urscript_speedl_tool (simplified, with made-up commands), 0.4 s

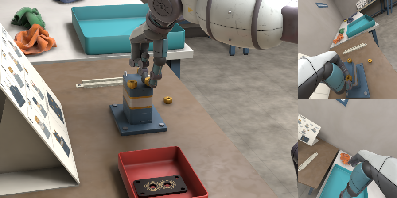R 57 140 1794, 0 100 0, -99 0 -13, 119, tips 21 -14 152, 30 130 154, 6 130 155. L 3 449 1153, -1 100 -1, 57 0 -82, 8, tips 21 -37 153, 24 -76 155, 9 -55 86. Camera 585, 0 40 92, 100 -1 0

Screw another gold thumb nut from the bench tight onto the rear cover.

right: speedl(in_tool([0.000, 0.000, 0.000, 0.00, 0.00, 0.00]), a=5)
right: rq_move(0)
right: set_thumb([0.000, 0.000, 0.000])
right: set_index([0.000, 0.000, 0.000])
right: set_middle([0.000, 0.000, 0.000])
left: speedl(in_tool([0.005, -0.005, 0.000, 0.00, -0.01, 1.57]), a=5)
left: rq_move(255)
left: set_thumb([0.000, 0.000, 0.000])
left: set_index([0.000, 0.000, 0.000])
left: set_middle([0.000, 0.000, -0.011])
